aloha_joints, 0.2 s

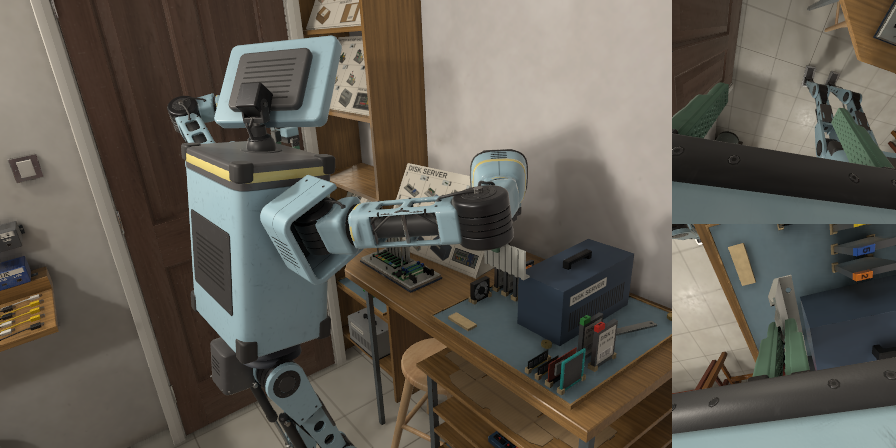R joints 119 66 -106 106 -83 89 133, 430 -374 227, 1 0 -100, 100 -7 1, 5. L joints 13 118 11 119 121 -88 31, 312 410 348, 0 0 -100, 0 -100 0, 110. Torso joints 508. Base. Camera -476 -1079 791, 50 78 -39, 81 -57 -12
[0.228, 2.052, 0.191, 2.079, 2.108, -1.539, 0.534, 1.00, 2.070, 1.145, -1.843, 1.844, -1.446, 1.555, 2.323, 0.04, 0.508, 0.000, 0.000, 0.000]

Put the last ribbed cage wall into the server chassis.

[0.228, 2.053, 0.191, 2.079, 2.108, -1.539, 0.534, 1.00, 2.091, 1.126, -1.811, 1.863, -1.409, 1.594, 2.242, 0.00, 0.508, 0.000, 0.000, 0.000]
